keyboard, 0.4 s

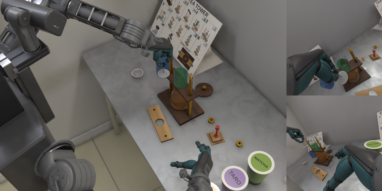R 67 1007 534, -50 57 65, 79 0 62, 96, tips 15 -12 123, 21 106 124, 4 106 125, -13 107 122. L 4 916 886, -1 100 -1, -88 -1 -48, 2, tips 15 -35 124, 16 -59 125, 7 -45 64, -10 -42 56. Base. Camera 2010, -6 78 62, 100 8 0

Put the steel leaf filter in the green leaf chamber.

L> d58 r3 w10 x2
